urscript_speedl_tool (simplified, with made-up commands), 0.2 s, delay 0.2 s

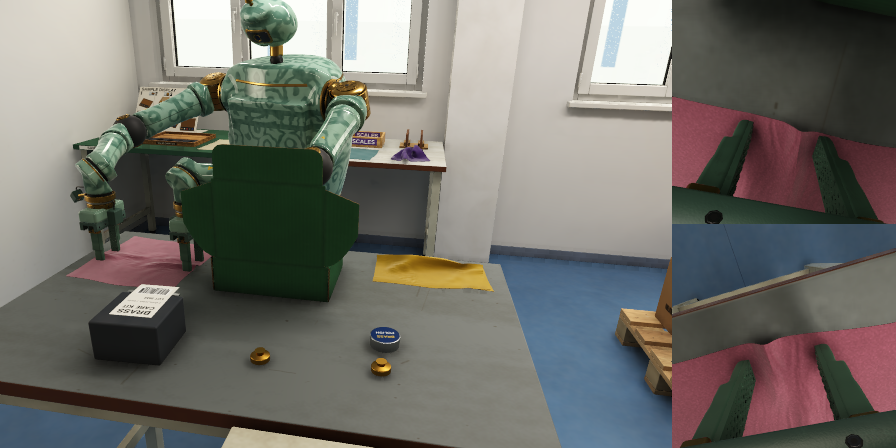R -565 502 1150, -1 100 0, 22 0 98, 50. L -336 502 1097, -1 100 0, -23 0 -97, 50. Base. Camera 1296, 1 34 94, 100 -2 0

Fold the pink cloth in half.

right: speedl(in_tool([-0.003, -0.001, 0.000, 0.01, 0.01, 0.00]), a=5)
right: rq_move(181)
left: speedl(in_tool([-0.005, 0.000, 0.000, -0.02, 0.00, -0.01]), a=5)
left: rq_move(185)
set_base([0.000, 0.000, 0.00])
